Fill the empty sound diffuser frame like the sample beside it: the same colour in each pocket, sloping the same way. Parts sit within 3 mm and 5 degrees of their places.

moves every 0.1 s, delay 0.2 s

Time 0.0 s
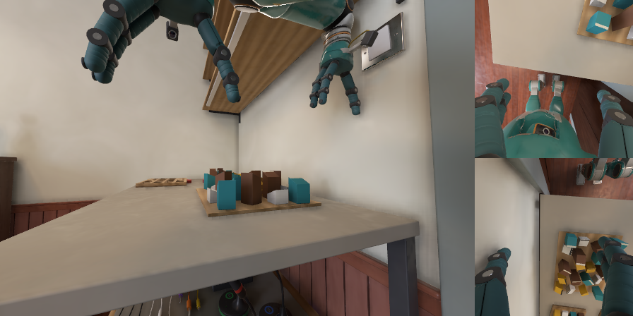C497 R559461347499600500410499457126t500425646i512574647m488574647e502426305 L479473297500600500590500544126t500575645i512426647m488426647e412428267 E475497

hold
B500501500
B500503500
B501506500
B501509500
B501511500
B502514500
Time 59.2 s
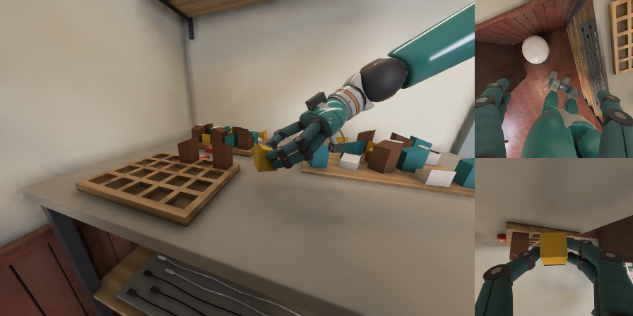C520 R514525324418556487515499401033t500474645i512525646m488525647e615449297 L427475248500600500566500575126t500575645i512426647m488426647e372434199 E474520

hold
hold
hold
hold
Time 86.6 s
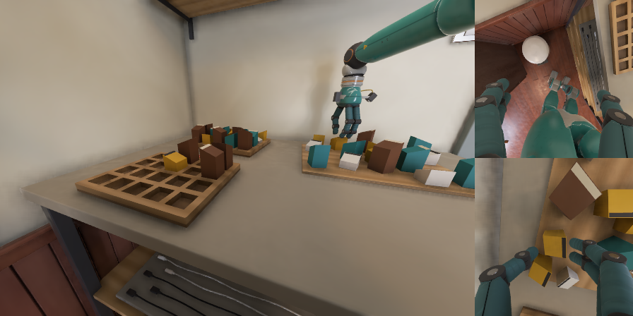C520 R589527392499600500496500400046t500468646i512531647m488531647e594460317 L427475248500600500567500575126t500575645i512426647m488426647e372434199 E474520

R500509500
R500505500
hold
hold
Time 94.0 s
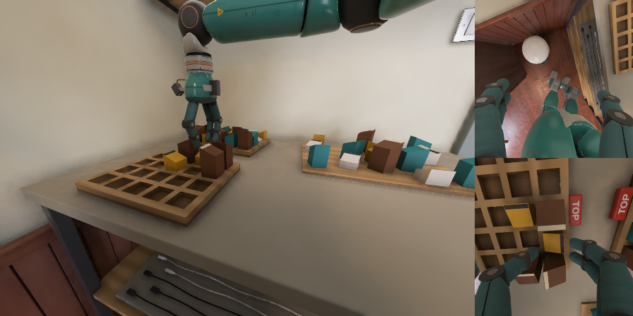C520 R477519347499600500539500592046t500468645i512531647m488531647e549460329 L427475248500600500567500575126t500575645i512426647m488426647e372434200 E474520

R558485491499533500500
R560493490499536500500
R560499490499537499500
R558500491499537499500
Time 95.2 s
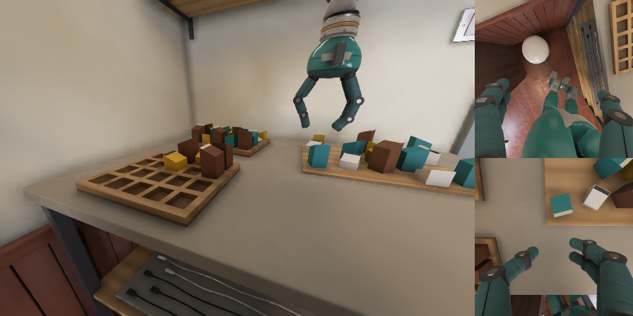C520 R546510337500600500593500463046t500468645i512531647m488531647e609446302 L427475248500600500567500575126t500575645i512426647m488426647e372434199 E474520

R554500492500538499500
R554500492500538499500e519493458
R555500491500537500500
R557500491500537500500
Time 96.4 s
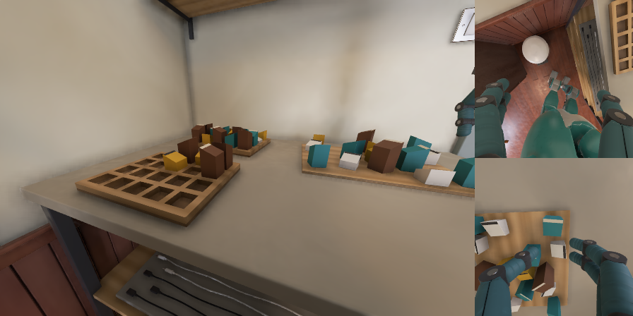C520 R616514326499600500463500407046t500468645i512531647m488531647e628435255 L427475248500600500566500575126t500575645i512426647m488426647e372435200 E474520

R503506500
hold
hold
hold
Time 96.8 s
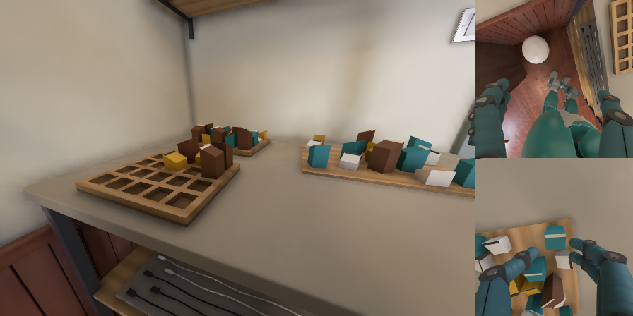C520 R620518325500600500455500411046t500468645i512531647m488531647e628435254 L427475248500600500566500575126t500575645i512426647m488426647e372434200 E474520

R499509499
R499518498499500501500
R500520498
R500518500
R500514500
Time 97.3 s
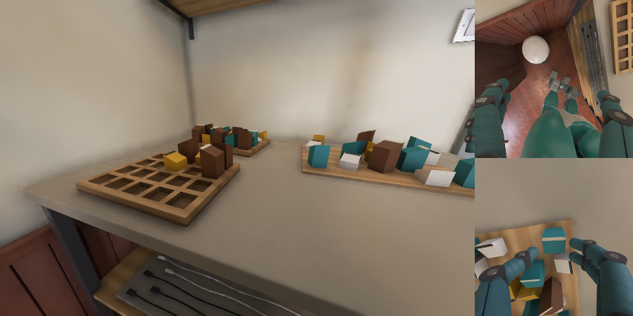C520 R620523325499600499455499411046t500468645i512531647m488531647e628435256 L427475248500600500567500575126t500575645i512426647m488426647e372434200 E474520

R500510500
hold
hold
R500500500
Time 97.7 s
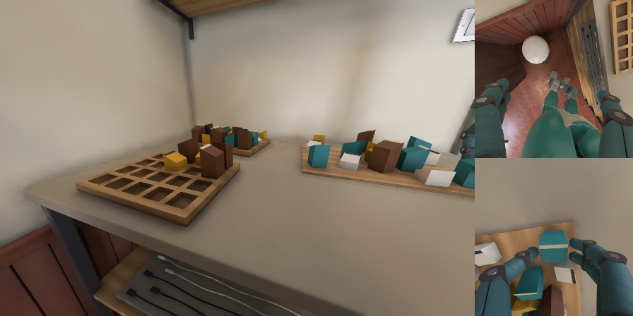C520 R620528325499600499455499411046t500468645i512531647m488531647e627436258 L427475248500600500567500575126t500575645i512426647m488426647e372434200 E474520

hold
Rt500504500i500495500m500496500
Rt500505500i500494500m500495500
Rt500505500i500494500m500495500
Rt500505500i500494500m500495500
Rt500502500i500494499m500495500
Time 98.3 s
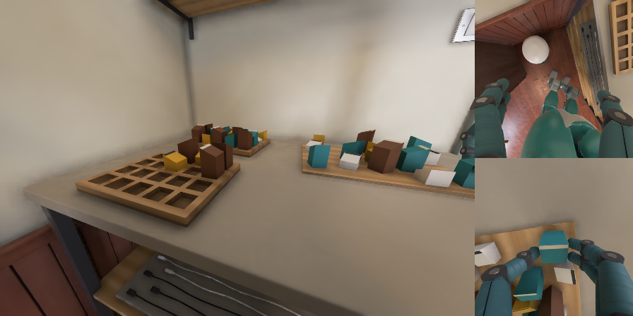C520 R620528325499600499455499411038t500472645i512527647m488527647e627436258 L427475248500600500567500575126t500575645i512426647m488426647e372434200 E474520

Ri500498499m500499500
Rt500505499i500496499m500497499
Rt500510497i500494498m500495498
R500499500t500511497i500492498m500493498
R500490500e501501495
R500478500t500510497i500491498m500492498e501500490
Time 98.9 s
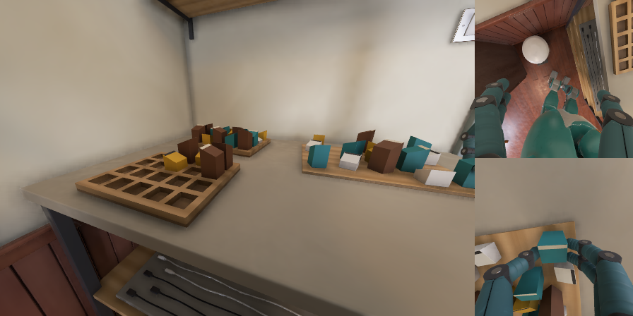C520 R620528325499600499455499411034t500474645i512525647m488525647e627436258 L427475248500600500567500575126t500575645i512426647m488426647e372434200 E474520

R500465500e500497487
R497458500500498500500e499496488
R481458504500491500500e499497495
R464464508500482500500e500500506
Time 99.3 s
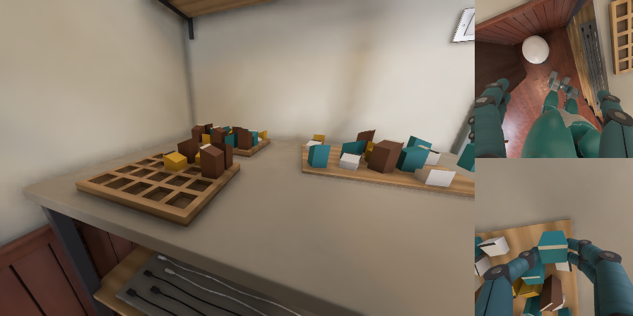C520 R619517325499600500456499410033t500474645i512524647m488525647e628435255 L427475248500600500566500575126t500575645i512426647m488426647e372434200 E474520

R449476511500475500500e500502517
R441488512500471500500e499505527
R438495512500469500500e496507535
R438497512500468500500e494508540
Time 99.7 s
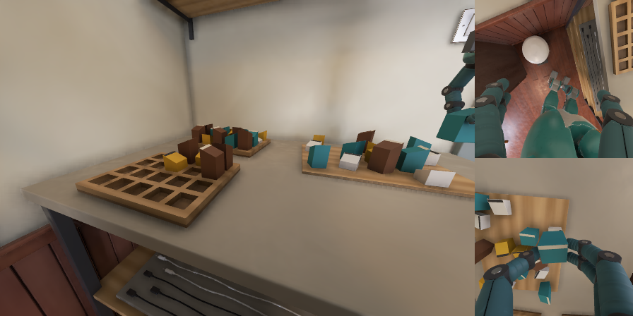C520 R603504328500600500483500402033t500474645i512524647m488525647e628435256 L427476248500600500567500575126t500575645i512426647m488426647e372434200 E474520

R438499512500467501500
R438499513500466501500
R438500513500465500500
R438499512500464500500
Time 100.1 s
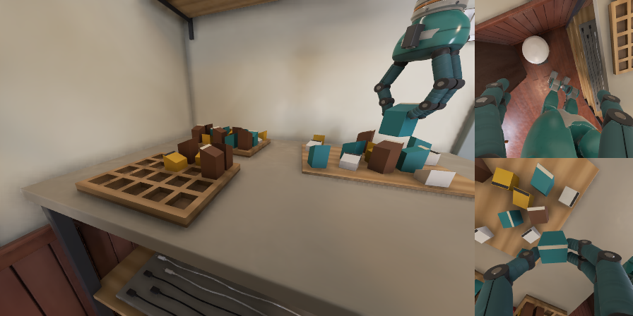C520 R576503333500600500531500405033t500474645i512524647m488525647e625438273 L427475248500600500566500575126t500575645i512426647m488426647e372434200 E474520

R438499512500463501500
R438499512500463501500
R438499512500463500500
R438499512500463500500e456511544
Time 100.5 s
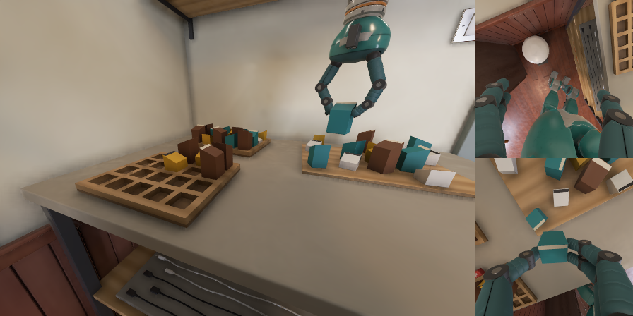C520 R550503338500600500575500434033t500474645i512524647m488525647e615443295 L427475248500600500567500575126t500575645i512426647m488426647e372434200 E474520

R439499512500462501500e452509539
R439499512501462501500e449507534
R438500512501463500500e446508530
R438499513501464500500e443506525
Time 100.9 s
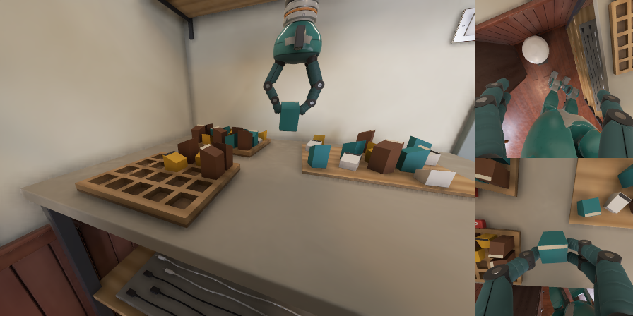C520 R524502343500600499599500485033t500474645i512524647m488525647e596448314 L427475248500600500567500575126t500575645i512426647m488426647e372434200 E474520

R438499512500464500500
R438499512500464501500
R439500512501465501500
R439500512501467501500
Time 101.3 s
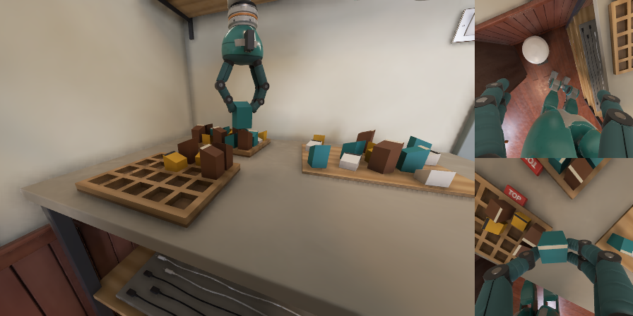C520 R497502348501600499593500538033t500474645i512524647m488525647e571451325 L427475248500600500566500575126t500575645i512426647m488426647e372434200 E474520

R438501512501468500500
R439504512501469500500
R445509511501472501500
R451515511501476501500
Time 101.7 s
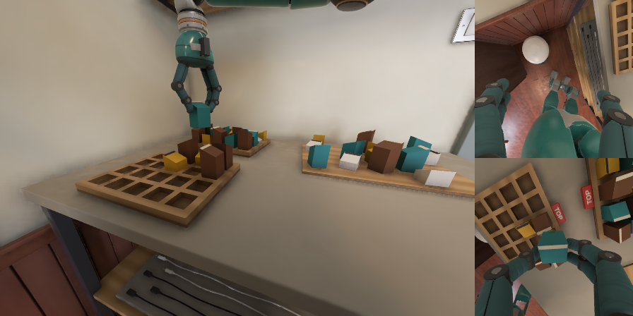C520 R470502353501600499564500577033t500474645i512524647m488525647e543453327 L427475248500600500567500575126t500575645i512426647m488426647e372434200 E474520

R465525508501483500500
R483535504501491500500
R496537503
R501530502
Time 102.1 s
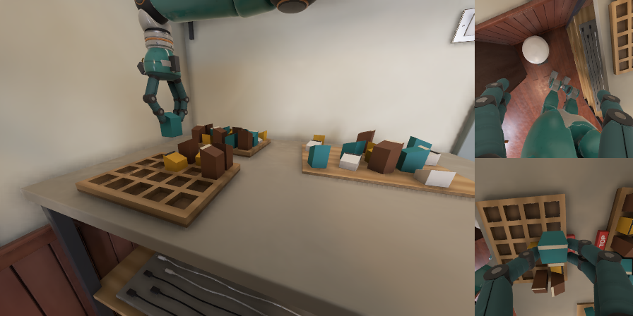C520 R452510357501600499538500593033t500474645i512524647m488525647e518457320 L427476248500600500567500575126t500575645i512426647m488426647e372434200 E474520

R500520500
R500512500
R500507500
hold
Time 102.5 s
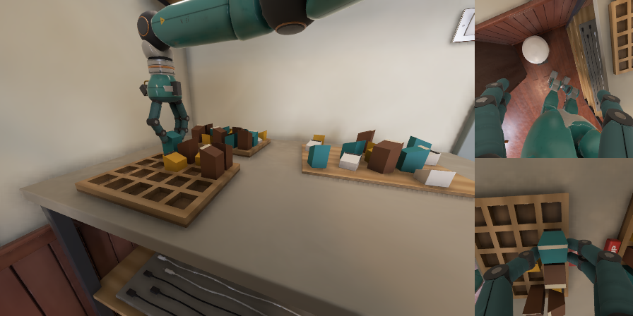C520 R452522357500600500537500593033t500474645i512524647m488525647e517464320 L427475248500600500567500575126t500575645i512426647m488426647e372434199 E474520

hold
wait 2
R500500499
R500502499
R500504500
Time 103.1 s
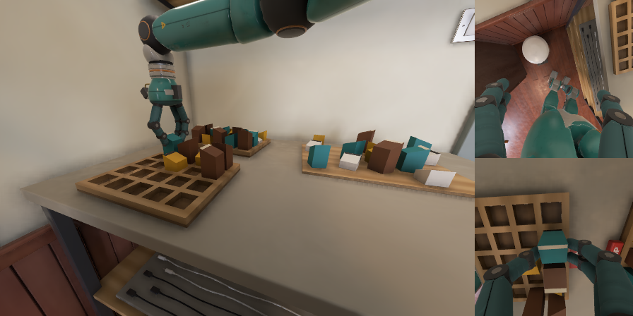C520 R452523357500600500537500593033t500474645i512524647m488525647e517465321 L427476248500600500566500575126t500575645i512426647m488426647e372434199 E474520

R500505500
R500506500
R500506500
R500507500
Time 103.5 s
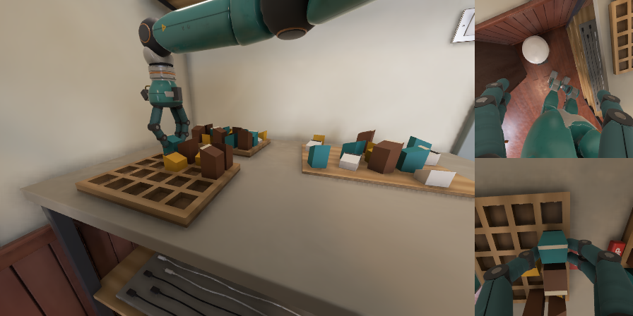C520 R452524357500600500537500593033t500474645i512524647m488525647e517465321 L427476248500600500566500575126t500575645i512426647m488426647e372434199 E474520

R500508500
hold
hold
hold
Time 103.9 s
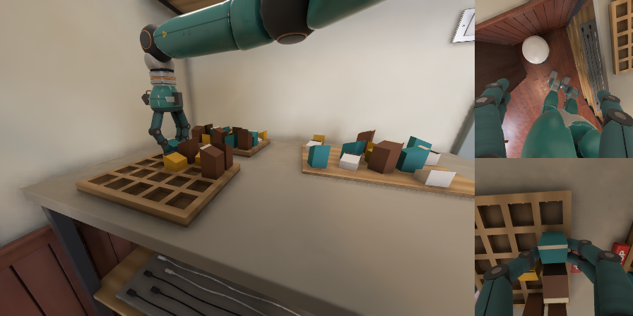C520 R452527357500600500537500593033t500474645i512524647m488525647e517467321 L427476248500600500567500575126t500575645i512426647m488426647e372434199 E474520

Rt500508498i500493498m500494498
R500500500t500503500i500498500m500498500
Rt500499500i500501500m500501500
Rt500498500i500502500m500502500
Rt500497500i500503500m500503500
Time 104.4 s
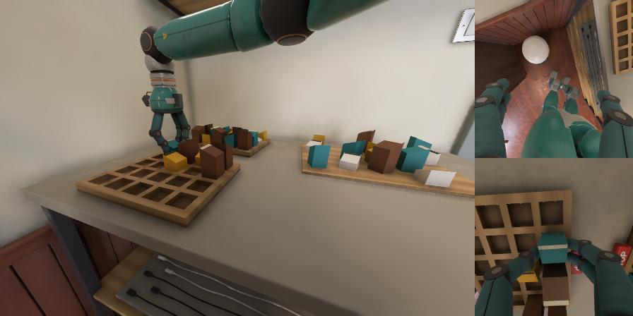C520 R452528357500600500537500593034t500474646i512525647m488525647e517467321 L427476248500600500567500575126t500575645i512426647m488426647e372434199 E474520

Rt500496500i500504500m500504500
Ri500505500m500504500
hold
hold
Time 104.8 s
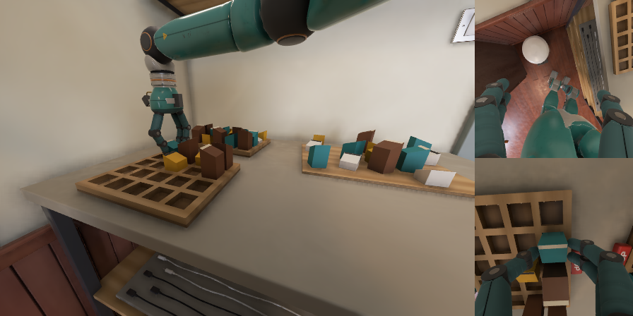C520 R452528357500600500537500593042t500470646i512528647m488529647e517467321 L427476248500600500567500575126t500575645i512426647m488426647e372434199 E474520

hold
R500498500
R500489500
R501478500
R506467499
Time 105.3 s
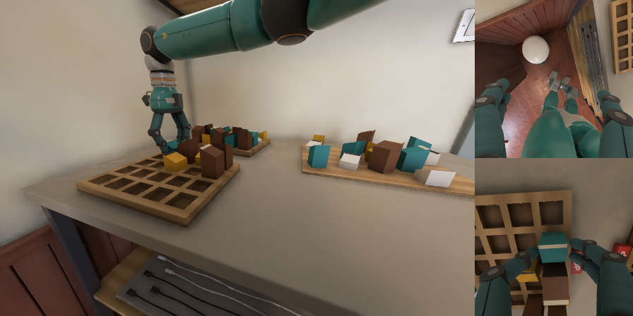C520 R452527357500600500537500593046t500468646i512531647m488531647e517467321 L427476248500600500567500575126t500575645i512426647m488426647e372434199 E474520

R515461498
R534468498
R551480496500501500500
R562490495
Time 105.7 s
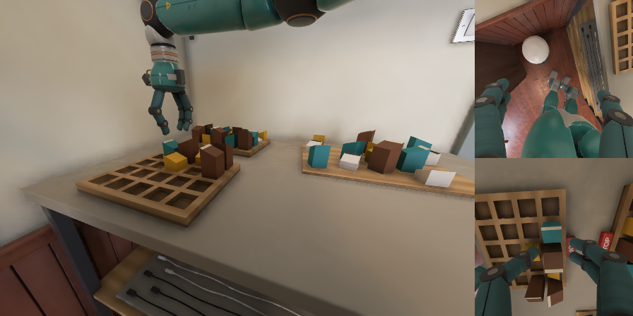C520 R457513356500600501537499593046t500468646i512531647m488531647e522460323 L427476248500600500567500575126t500575645i512426647m488426647e372434199 E474520

R565494495499501500500
R566498494
R567499494
R567499494
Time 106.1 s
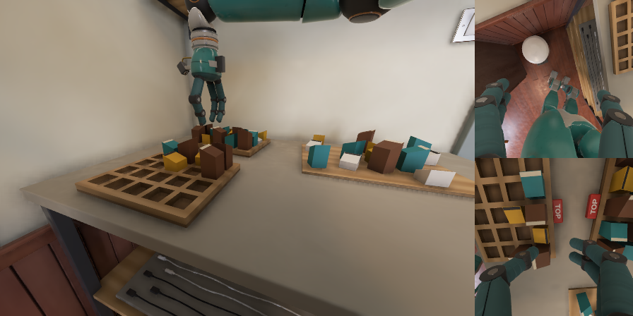C520 R483509355500600501538499592046t500468646i512531647m488531647e549457328 L427476248500600500567500575126t500575645i512426647m488426647e372434199 E474520

R566499495499501500500e562492484
R566499495e559490479
R566499494e557491474
R565499494e553491470
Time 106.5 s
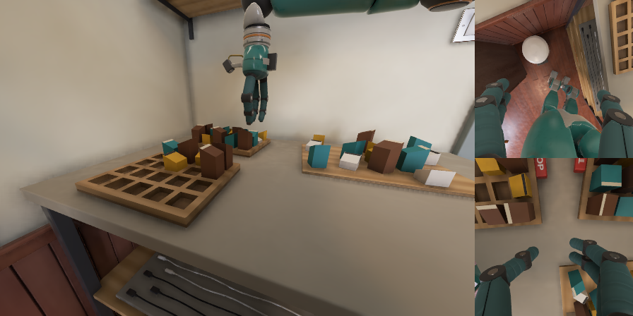C520 R511508352500600500539500592046t500468646i512531647m488531647e577455324 L427475248500600500567500575126t500575645i512426647m488426647e372434199 E474520

R566499495500501499500e549489466
R566499495e545486462
R565499495
R565499495499501500500
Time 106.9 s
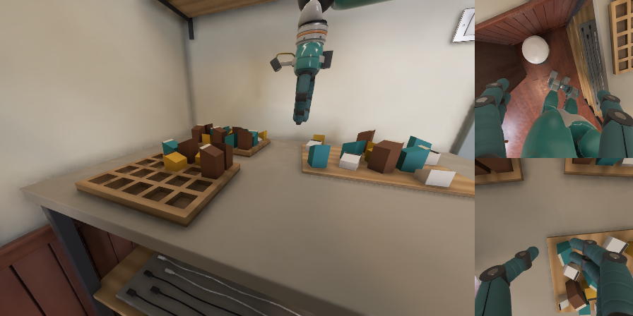C520 R539508350500600501540499592046t500468646i512531647m488531647e600450312 L427475248500600500566500575126t500575645i512426647m488426647e372434199 E474520

R566499494
R566499494
R566499495
R566501495500501499500
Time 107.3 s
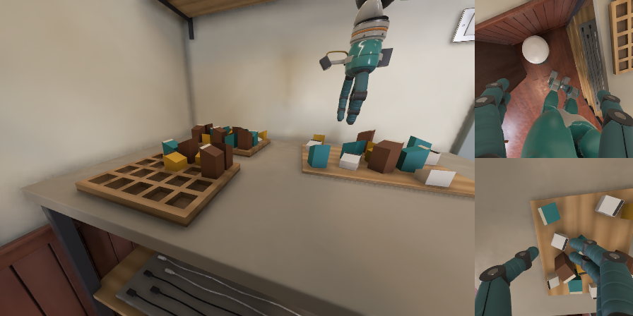C520 R568507348500600500541500591046t500468646i512531647m488531647e616444294 L427475248500600500567500575126t500575645i512426647m488426647e372434199 E474520

R565504495e512490468
R557508495
R547512496
R532515497
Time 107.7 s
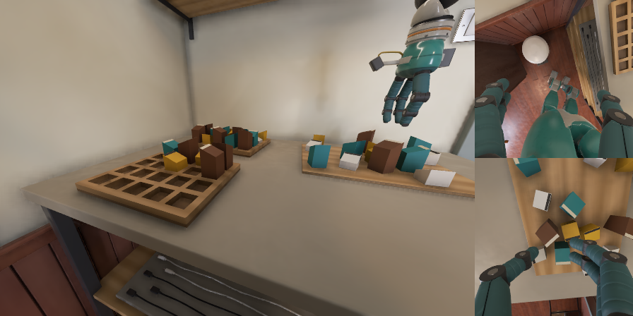C520 R595509345500600500542500591046t500468646i512531647m488531647e623438278 L427475248500600500566500575126t500575645i512426647m488426647e372434199 E474520

R517515499
R506510500
hold
hold
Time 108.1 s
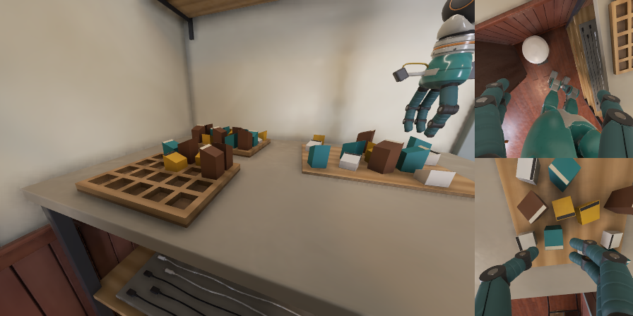C520 R607515344500600499542501591046t500468646i512531647m488531647e624437274 L427476248500600500566500575126t500575645i512426647m488426647e372434199 E474520

hold
R499515500501499500500
R498529499501498499500
R498529499
R499521500
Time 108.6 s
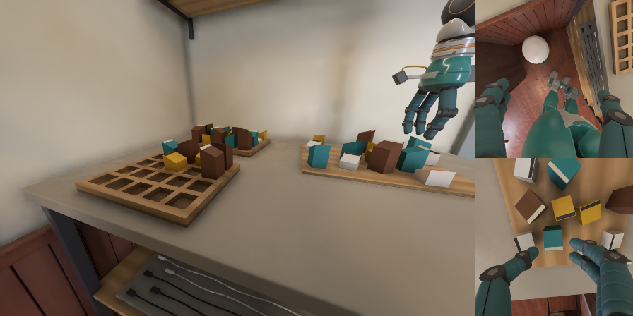C520 R607517345500600500541500591046t500468646i512531647m488531647e624437275 L427476248500600500567500575126t500575645i512426647m488426647e372434199 E474520

R500515500
R500510500
R500505500
hold
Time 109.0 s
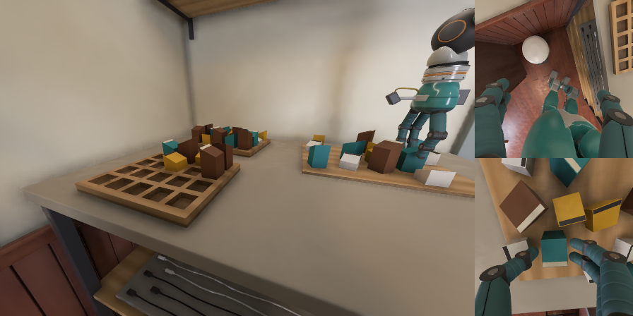C520 R606527344501600500540499592046t500468646i512531647m488531647e623438278 L427476248500600500567500575126t500575645i512426647m488426647e372434199 E474520

hold
hold
Rt500506500i500494500m500495500
hold
Rt500506500i500494500m500495500
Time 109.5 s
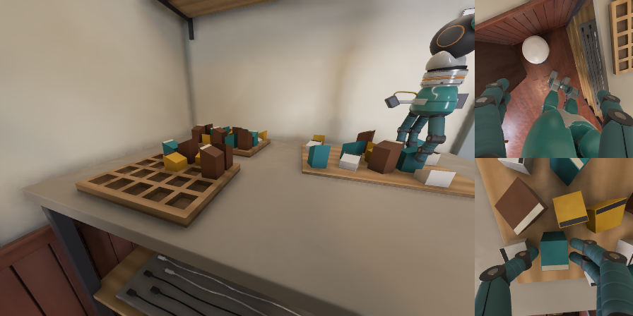C520 R606529344501600500540499592045t500468646i512531647m488531647e623438278 L427476248500600500567500575126t500575645i512426647m488426647e372434199 E474520

Rt500506500i500494500m500495500
Rt500501500i500498500m500499500
Rt500505498i500496498m500497499
Rt500508497i500493497m500494498
Rt500511496i500491497m500492498
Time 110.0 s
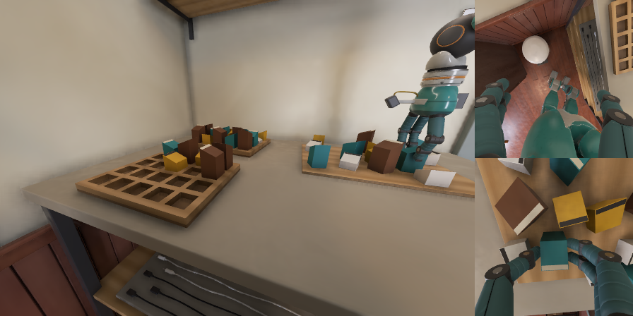C520 R606529344501600500540499592035t500474646i512526648m488526647e623438278 L427476248500600500567500575126t500575645i512426647m488426647e372434199 E474520

R500494500
R500483500
R500470500
R500459500e503497488
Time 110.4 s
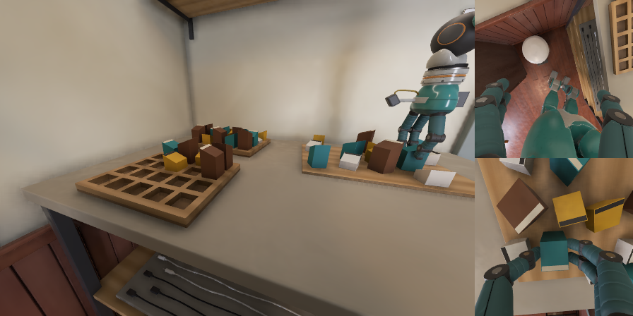C520 R607527344501600500540499592033t500475645i512525647m488526647e623438278 L427476248500600500567500575126t500575645i512426647m488426647e372434199 E474520

R491454500e503499490
R476454499
R459463498
R445479497499500500500
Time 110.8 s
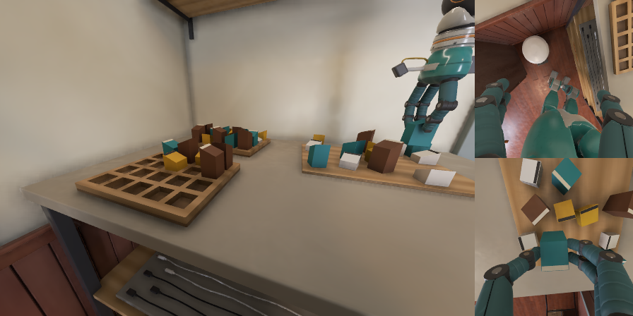C520 R604509344501600501540499592033t500475645i512525647m488526647e624437273 L427475248500600500566500575126t500575645i512426647m488426647e372434200 E474520

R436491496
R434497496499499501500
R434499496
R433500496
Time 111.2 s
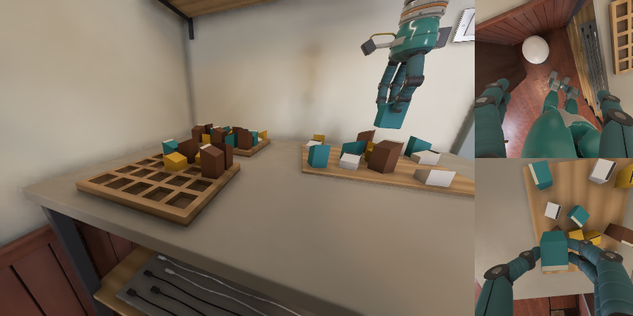C520 R580501343501600500540499592033t500475645i512525647m488526647e622437279 L427475248500600500567500575126t500575645i512426647m488426647e372434200 E474520

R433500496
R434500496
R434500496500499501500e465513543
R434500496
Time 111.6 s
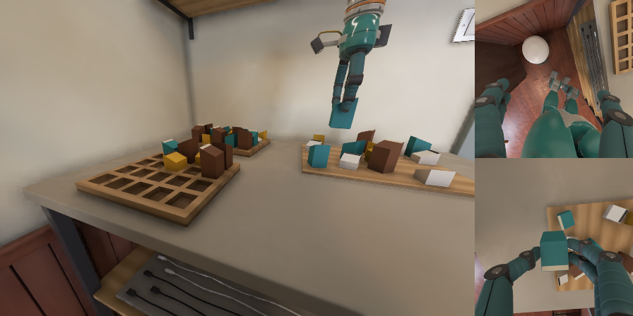C520 R552500341501600500539500592033t500475645i512525647m488526647e614444296 L427475248500600500567500575126t500575645i512426647m488426647e372434200 E474520

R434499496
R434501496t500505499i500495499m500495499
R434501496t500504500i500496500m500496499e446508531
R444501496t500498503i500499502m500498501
